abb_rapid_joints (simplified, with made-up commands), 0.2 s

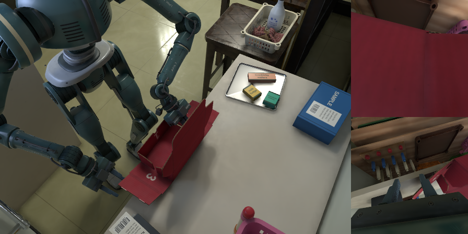R joints -11 38 -18 106 32 -40 13, 417 -249 748, 60 27 -75, -24 96 16, 50. L joints 41 30 -94 96 -7 -72 102, 459 116 738, 73 8 -68, -12 99 -1, 2. Torso joints 433. Base. Camera 866 -389 1734, -41 41 -81, 75 66 -4
T_ROB_R: MoveAbsJ [-11.2,38.4,-17.9,106.3,31.9,-40.4,13.4], v10, fine, tool0;
T_ROB_R: g_MoveTo 49.7;
T_ROB_L: MoveAbsJ [41.4,29.6,-94.1,95.8,-7.4,-71.6,101.9], v10, fine, tool0;
T_ROB_L: g_MoveTo 2.3;
Set_torso [433.0];
Set_base [0.0,0.0,0.0];

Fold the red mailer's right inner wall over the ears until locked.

T_ROB_R: MoveAbsJ [-9.7,39.6,-18.7,110.7,35.7,-43.5,13.9], v200, fine, tool0;
T_ROB_R: g_MoveTo 50.3;
T_ROB_L: MoveAbsJ [41.1,29.2,-94.6,93.7,-6.6,-69.6,101.6], v50, fine, tool0;
T_ROB_L: g_MoveTo 0.0;
Set_torso [432.0];
Set_base [0.1,-0.1,0.0];
